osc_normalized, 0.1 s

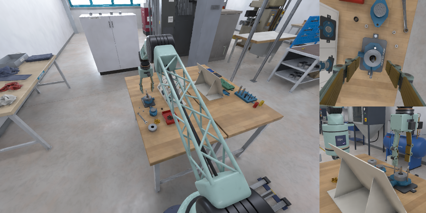R 1080 -48 156, 0 0 -100, 0 100 0, 86. Camera 60 182 858, 70 -25 -66, -34 -94 0

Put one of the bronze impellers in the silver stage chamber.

[-0.055, -0.059, 0.028, -0.002, -0.005, -0.021, 0.02]
